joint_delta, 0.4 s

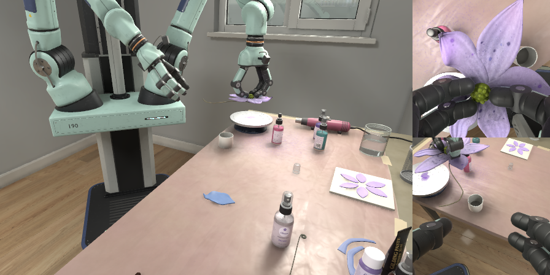R joints -64 22 -13 136 144 6 -72, 357 200 962, 29 63 -72, 91 -42 0, 79, tips 0 -52 176, 15 50 178, -15 50 178. L joints -41 -5 -65 125 -45 61 74, 366 456 918, 1 -1 -100, 15 -99 1, 15, tips 0 21 159, 15 -17 160, -15 -16 161. Torso joints 413. Camera 1217 9 1180, -87 28 -41, 31 95 1

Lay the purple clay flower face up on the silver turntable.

R500500500500500500500501t500500500i500500500m500501500 L580426482557417464498486t500494497i500507497m500507497
